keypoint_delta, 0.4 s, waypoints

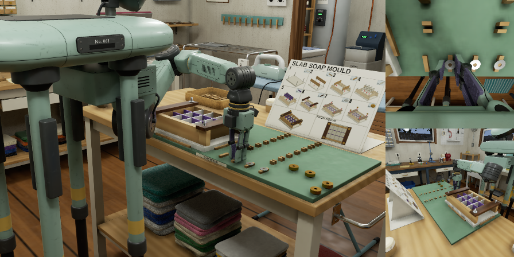R 146 477 1223, 0 100 0, 67 0 -74, 21. Base. Camera 1354, 0 31 95, 100 -1 0

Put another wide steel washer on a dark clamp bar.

R514400608505500495494500507 B500500500
